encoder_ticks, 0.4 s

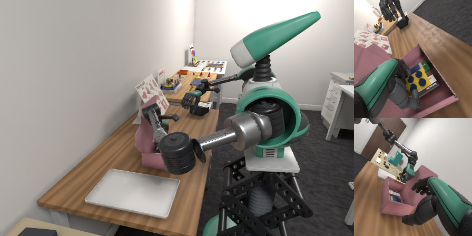R joints 88 105 -98 115 -16 55 83, 372 -290 972, 21 54 -82, 30 76 58, 73, tips 15 3 125, 21 90 126, 4 91 126, -12 91 122, -28 93 108. L joints 81 36 -81 99 97 -60 -34, 453 -13 902, -1 0 -100, 3 100 0, 26, tips 16 -19 107, 16 -75 108, 6 -45 62, -10 -43 55, -22 -42 51. Torso joints 243. Base. Camera 170 889 1437, 21 -89 -40, -97 -24 1
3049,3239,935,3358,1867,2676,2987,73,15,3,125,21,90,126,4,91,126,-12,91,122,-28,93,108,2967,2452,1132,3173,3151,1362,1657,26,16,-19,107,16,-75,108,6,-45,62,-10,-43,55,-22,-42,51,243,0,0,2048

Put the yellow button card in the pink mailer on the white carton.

3049,3239,935,3357,1868,2677,2987,73,15,3,125,21,90,126,4,91,126,-12,92,122,-28,93,108,2972,2428,1127,3162,3141,1369,1671,11,15,-23,105,17,-69,105,6,-45,63,-10,-43,55,-22,-42,50,243,0,0,2048
